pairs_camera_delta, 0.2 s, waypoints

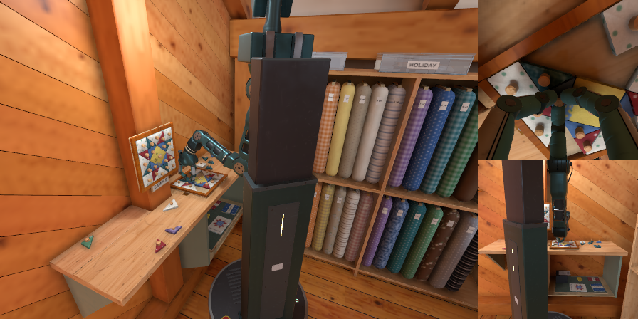R -260 102 1202, -1 91 42, 99 -5 14, 8, tips 0 -11 151, 11 6 151, -11 7 151. Base. Camera 635, 1 -91 -42

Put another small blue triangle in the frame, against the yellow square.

position x=+0 y=+1 z=+1 rotation rx=-0.1 ry=+0.1 rz=-0.2 grip=-8 thumb thumb_x=+0 thumb_y=+3 thumb_z=-1 index index_x=-5 index_y=-2 index_z=-2 middle middle_x=+5 middle_y=-2 middle_z=-2 | base forward=+0 left=+0 turn_left=+0.0
